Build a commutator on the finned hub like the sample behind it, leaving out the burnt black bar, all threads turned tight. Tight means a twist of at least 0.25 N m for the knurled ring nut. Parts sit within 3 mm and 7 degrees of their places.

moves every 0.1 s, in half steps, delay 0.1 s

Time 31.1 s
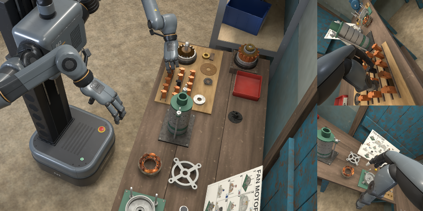C553 R471741428499600500592501460096t517487622i529606623m506607625r482607621e369732415 L535812543525597494503505600023t517483624i526430625m506456575r487459567e478728636

Lt500498500i500500499m500499500r500501500
Lt500495500i500498500
L502506499t500498500m500500501r500500501
L502518496
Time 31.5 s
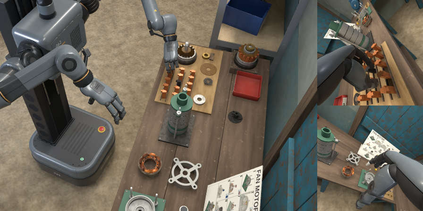C553 R471741428499600500592501460096t517487622i529606623m506607625r482607621e369732415 L534812543525597494503505600018t517479624i525434624m506456574r487460566e478728636

L500526497
L502526499500502500500
L502518499
hold
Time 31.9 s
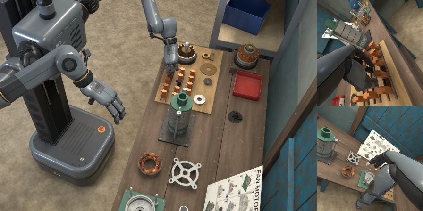C553 R471741427499600500592501460096t517487622i529606624m506607625r482607621e369732415 L535816543525597494503505600018t517478623i526430625m506456575r487460567e480729634

hold
hold
hold
L500506500t500497500i500503500
L500514500t500495500i500505500
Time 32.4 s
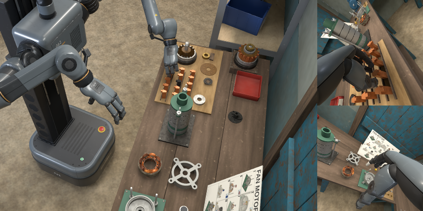C553 R471741428499600500592501460096t517487622i529606623m506607625r482607621e369732415 L535818542525597494504505600018t517478623i526430625m506456575r487460567e481730634

L500516500
L500510500t500496500i500505500
L498508501t500496500i500505500
Li499505500
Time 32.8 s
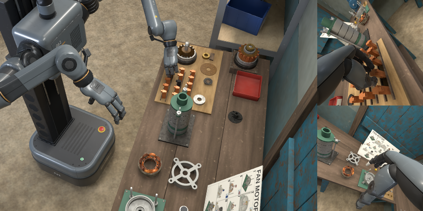C553 R471741428499600500592501460096t517487622i529606624m506607625r482607621e369732415 L535820542525597494504505600011t517473623i525436625m506456575r487460567e482730633

Lt499496500i499505500
Lt499496500i499505500
Lt500496500i500505500
Lt500498500i499506500
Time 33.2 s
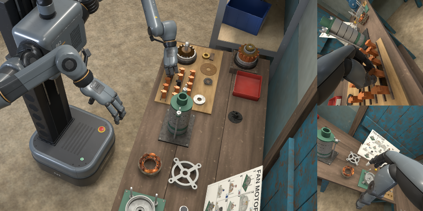C553 R471741428499600500592501460096t517487622i529606624m506607625r482607621e369732415 L535821542525597494504505600004t517469624i525441625m506456575r487460567e482731633

Lt501497499i500504498r500500499
Lt501493498i499507497m500500497r500500497
L500496500t501491497i499507496
L500480500t501490497i499508497m500500497r500500497
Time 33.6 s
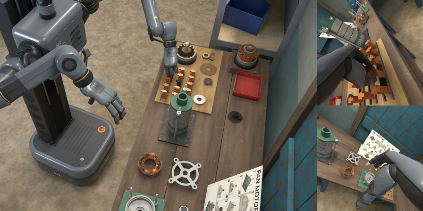C553 R471741428499600500592501460096t517487622i529606623m506607625r482607621e369732415 L535821542525597494504505600002t516469624i524444625m506456575r487460566e482731633

L500458500m500500497r500500497
L500434500500496500500t502491498i499509497m500500497r500500497
L501422502500488500500m500500497r500500497
L505430506500470500500m500500497r500500497
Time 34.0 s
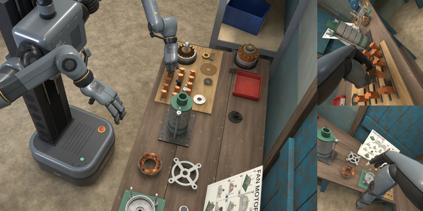C553 R471741428499600500592501460096t517487622i529606623m506607625r482607621e369732415 L535813543525597494503505600000t516467623i524444625m506456570r487460562e479729635

L506446511500452500500m500500497
L509458518500438500500m500500497r500499497
L517468527500430500500
L526478538499426498500m500500497
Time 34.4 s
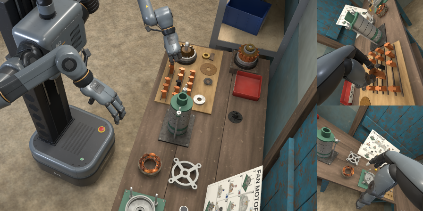C553 R471741428499600500592501460096t517487622i529606624m506607625r482607621e369732415 L536800546526597503471505595000t516467623i524444625m506456567r487459559e472728640

L532488549499426498500r500499499
L535496556499426498500
L538498560499424498500
L538500560500424500500
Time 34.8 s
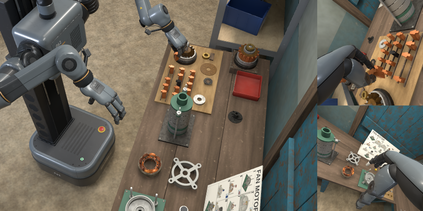C553 R471741428499600500592501460096t517487622i529606624m506607625r482607621e369732415 L543797556521596516425506566000t516467623i524444625m506456564r487458557e471729641

L538500560500426500500e525494480
L534508555500428500500
L530518547502432499500
L521530532503450500500
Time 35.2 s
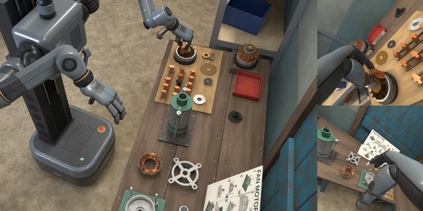C553 R471741428499600500592501460096t517487622i529606623m506607625r482607621e369732415 L550798569510597524402506516000t516467623i524444625m506456564r487458557e475728638

L511536517501474502500
L502528506
hold
hold
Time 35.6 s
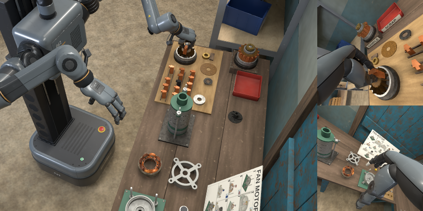C553 R471741428499600500592501460096t517487622i529606623m506607625r482607621e369732415 L553805574503597526400506492000t516467623i524444625m506456564r487458557e481730634

L500498500
hold
L500502503497496497500
L499504506492492493500
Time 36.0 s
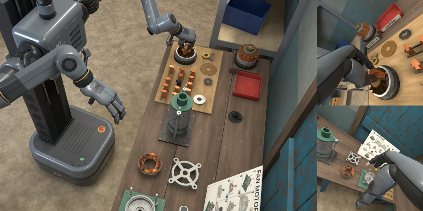C553 R471741428499600500592501460096t517487622i529606623m506607625r482607621e369732415 L553805574503596526400506492000t516467623i524444625m506456564r487458557e481730634

L499510506492492493500
L498518504495496497500
L499522506t503491498i499510496m500499499r500499499
L503518510
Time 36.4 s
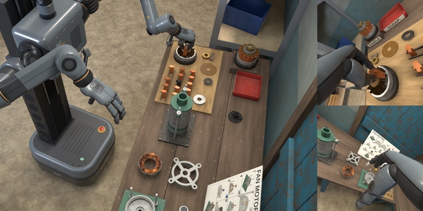C553 R471741428499600500592501460096t517487622i529606624m506607625r482607621e369732415 L553807575506597522401509487000t516467623i524444625m506456564r487458557e480731635

L503514510
L501514507
L500516503
L500518500
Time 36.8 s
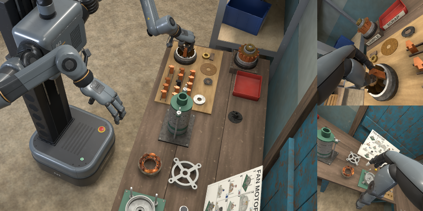C553 R471741428499600500592501460096t517487622i529606623m506607625r482607621e369732415 L554810576506597521401509487001t516467623i524444625m506455563r486457556e480732635

L499518498
L500514500
L500506500
L500502500
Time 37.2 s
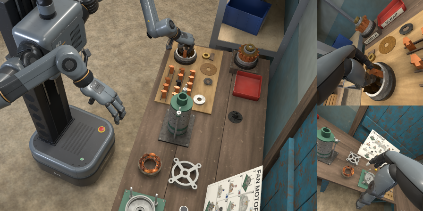C553 R471741428499600500592501460096t517487622i529606624m506607625r482607621e369732415 L554815576506597522401509487001t516467624i524444625m506455563r486457556e481733635

hold
hold
Lt502493498i499506498
Lt501498500i500502500
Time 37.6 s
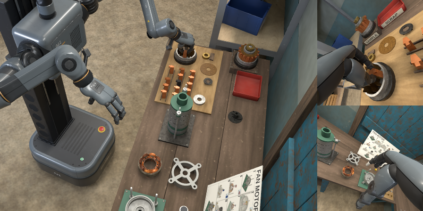C553 R471741428499600500592501460096t517487622i529606624m506607625r482607621e369732415 L554815576506597521401509487001t516467623i524444625m506455563r486457556e481733635

L500500500t500501500i500499500
Lt500502500i500499500
Lt500502500i500498500
Lt500503500i500498500
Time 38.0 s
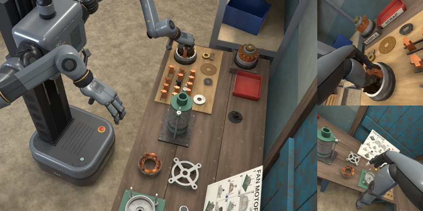C553 R471741428499600500592501460096t517487622i529606624m506607625r482607621e369732415 L554815576506597521401509487003t516469624i524442625m506455563r486457556e481733635

Lt501506500i501493500m500501502r500501502
Lt501509500i501489500m500501507r500502505
Lt501506500m500501509r500504507
Lm500500508r500502509
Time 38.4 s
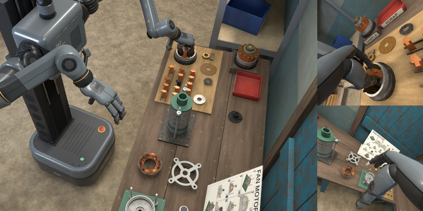C553 R471741428499600500592501460096t517487622i529606624m506607625r482607621e369732415 L554815576506597522401509487011t516474624i525436625m506456565r487458558e481733635

Lm500500505r500500508
Lm500500503r500499508
Lm500500502r500499504
hold
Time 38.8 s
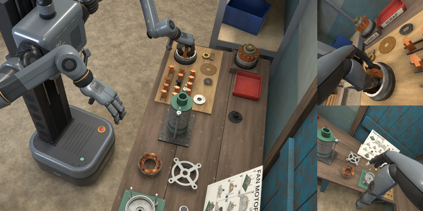C553 R471741428499600500592501460096t517487622i529606623m506607625r482607621e369732415 L554815576506597522401509487017t517477624i526431625m506456573r487460568e481733635

hold
hold
L500496500r500500499
L500478500
L499458498500504500500r500500498
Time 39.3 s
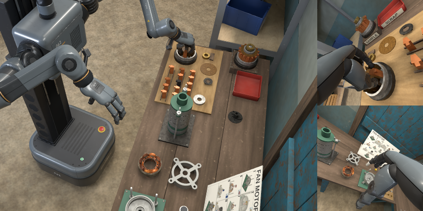C553 R471741428499600500592501460096t517487622i529606623m506607625r482607621e369732415 L554814576506597522401509487018t517477624i526431625m506456575r487459569e481733635

L493442488500518500500
L486442476501536502500
L478456456503554500500
L469478443503566500500
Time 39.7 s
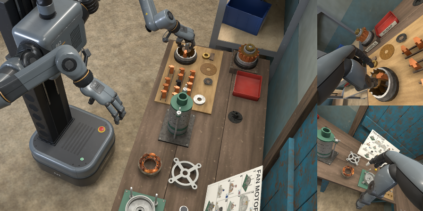C553 R471741428499600500592501460096t517487622i529606623m506607625r482607621e369732415 L552803574509597521400509501018t517477624i526431625m506456575r487459567e476730638

L467492434501572502500
L466498429501574502500
L464502426501572502500
L461502426501570502500
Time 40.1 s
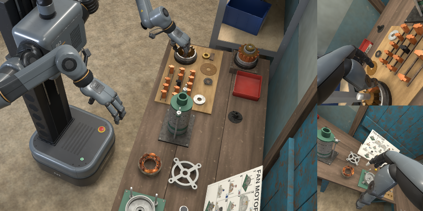C553 R471741428499600500592501460096t517487622i529606623m506607625r482607621e369732415 L545800558519597515418507557018t517477624i526431625m506456575r487459567e472729641

L461506423500572500500e514492486
L463510425502574499500
L469518435502572499500
L473528447500570500500
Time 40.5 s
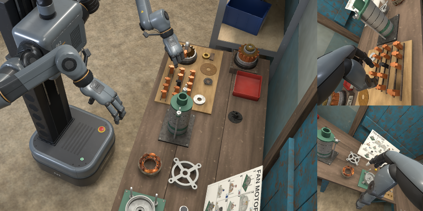C553 R471741428499600500592500460096t517487622i529606623m506607625r482607621e369732415 L537802541525597505459506591018t517477624i526431625m506456575r487459567e475728638

L479538458502566499500
L485546468502554499500
L491544482500532500500
L495536494
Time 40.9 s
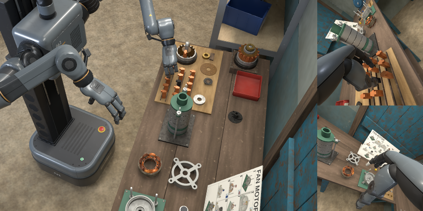C553 R471741428499600500592500460096t517487622i529606623m506607625r482607621e369732415 L533810533525597494501506600018t517477624i526431625m506456575r487459567e482727631

L498520501
hold
hold
hold
L499514498t500496500i500504500
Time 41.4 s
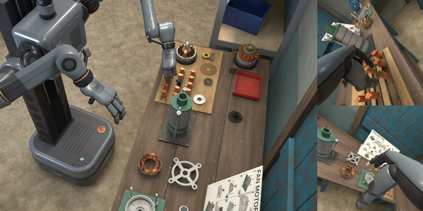C553 R471741428499600500592501460096t517487622i529606623m506607625r482607621e369732415 L532814532525597493503506600018t517477624i526431625m506456575r487459567e484728630

L498528501500498500500t500494500i499506500
L498530501i499506500
L500522500t500495500i499506500
L500512500t500496500i499506500
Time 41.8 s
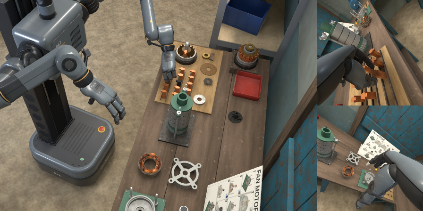C553 R471741428499600500592501460096t517487622i529606624m506607625r482607621e369732415 L532819532525597494502506600010t517473624i525436625m506456575r487459567e486730629

Lt500496500i499507500
Lt500495500i499507500
Lt500495500i499507500
Lt501497499i500504498r500500499
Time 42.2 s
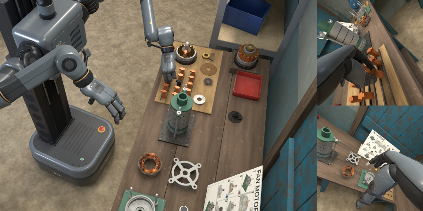C553 R471741428499600500592501460096t517487622i529606623m506607625r482607621e369732415 L532820532525597494502506600003t517469624i524442626m506456575r487459567e486731629

Lt501494498i499508496m500500498r500500497
Lt501491497i499509495m500500497
Lr500500497
Lt502490497i499509497m500500497r500500497
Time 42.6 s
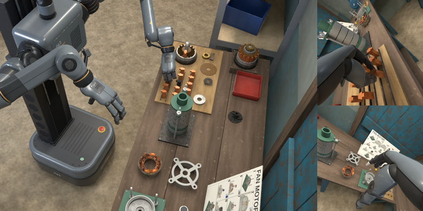C553 R471741428499600500592501460096t517487622i529606623m506607625r482607621e369732415 L532820532525597494502506600002t516468624i524444625m506456573r487459565e486731629

Li499510497m500500497r500500497
L500498500m500500497r500500497
Li499511496m500500497r500500497
L501498502t503490498m500500497
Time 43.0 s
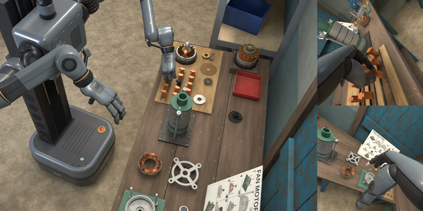C553 R471741428499600500592501460096t517487622i529606623m506607625r482607621e369732415 L532820532525597494502506600001t516467623i524444625m506456569r487459562e486731629

Lm500500497r500499497
L500498500
Lm500500497r500499498
L500488500e497488500
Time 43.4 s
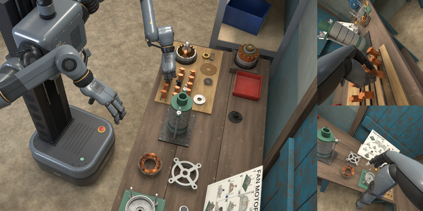C553 R471741428499600500592501460096t517487622i529606623m506607625r482607621e369732415 L532820532525597494502506600001t516468624i524444625m506456566r487459558e486731629

L500468500m500499498r500499499
L500444500502498499500
L498424501500492500500
L501424504500478500500
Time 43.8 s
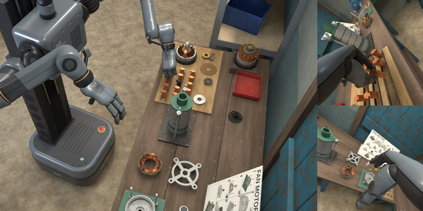C553 R471741428499600500592501460096t517487622i529606624m506607625r482607621e369732415 L532816532525597494502506600001t516468624i524444625m506456564r487458557e484728630

L505442509501460502500
L510458512498446501500
L516470520498434501500
L520476528497426500500
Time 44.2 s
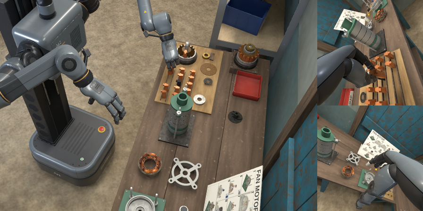C553 R471741428499600500592501460096t517487622i529606624m506607625r482607621e369732415 L533801535526597501475506597002t516468624i524444625m506455563r486457557e479726635

L526486536497424500500
L531494542497422500500
L533498545499422498500
L533500548500424500500
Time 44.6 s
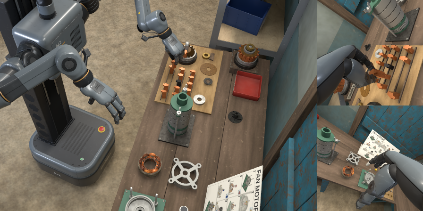C553 R471741428499600500592501460096t517487622i529606623m506607625r482607621e369732415 L538797541522597511432507573002t516468624i524444625m506455563r486457557e478728635

L534498549500424500500
L536500551499422498500
L536500551499422498500
L536502551500424500500e533496461
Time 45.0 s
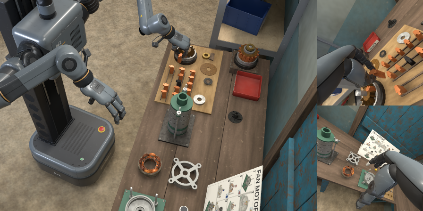C553 R471741428499600500592501460096t517487622i529606624m506607625r482607621e369732415 L546797554512597521402508517002t516468624i524444625m506455563r486457557e483729631

L536502551500424500500e531494459
L536500551502422499500e531498459
L533500551502422499500e532500457
L533502551500424500500e529498456
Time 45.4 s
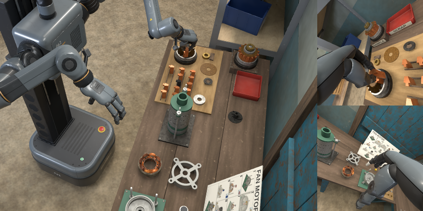C553 R471741428499600500592500460096t517487622i529606623m506607625r482607621e369732415 L554797565499597524408509461002t516468624i524444625m506455563r486457557e490728623

L533510548500428500500e527504457
L528522542502434499500e527514457
L517532527502458499500
L508534514502482499500
